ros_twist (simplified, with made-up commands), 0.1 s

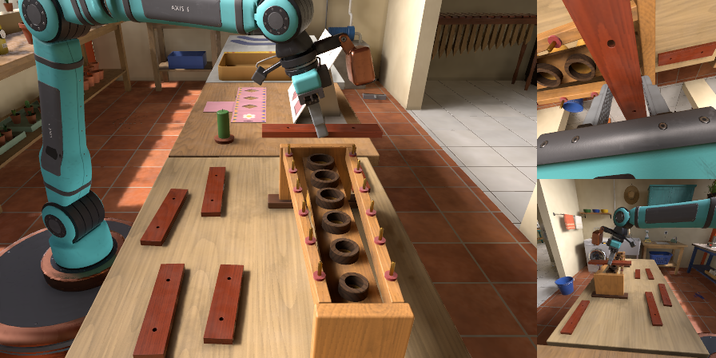R 743 -313 218, 33 -1 -94, 6 100 1, 43. Camera 581 -1050 506, 7 87 -48, 100 -8 0

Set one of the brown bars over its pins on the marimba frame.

twist: {linear: {x: -0.008, y: -0.004, z: -0.014}, angular: {x: 0.00, y: 0.00, z: 0.00}}
gripper: {position: 0.034}
